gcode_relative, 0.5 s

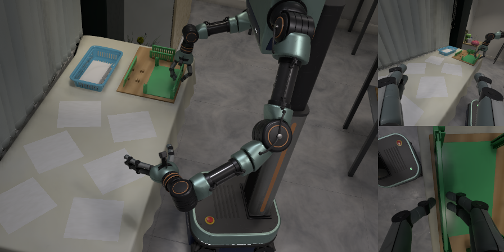R 319 -329 801, 14 10 -98, 95 -30 10, 19, tips 0 -19 145, 12 18 147, -12 18 146. L 490 381 1027, 38 -89 -23, -92 -40 1, 126, tips 0 75 145, 12 -74 147, -12 -74 147. Base. Camera 559 1332 2064, -14 -72 -68, -99 9 11

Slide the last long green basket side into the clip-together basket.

T1 G91 G1 X39.4 Y-11.5 Z34.8 A0.0 B0.0 C0.0 S19.6
